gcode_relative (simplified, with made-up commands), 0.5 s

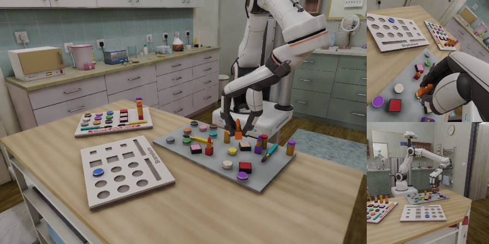R 538 229 112, -1 0 -100, 9 -100 0, 8, tips 20 50 176, 35 84 179, 9 76 176, -14 60 80, -31 59 73. Base. Camera 1120 524 421, -69 -60 -40, -65 76 -3

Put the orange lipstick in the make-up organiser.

G91 G1 X53.0 Y-93.6 Z0.1 A0.3 B0.2 C10.0 S0.0
M100 (thumb) 1.4 -4.5 1.0
M100 (index) 0.3 2.5 0.3
M100 (middle) 0.0 1.2 1.0
M100 (ring) 0.3 1.5 -1.8
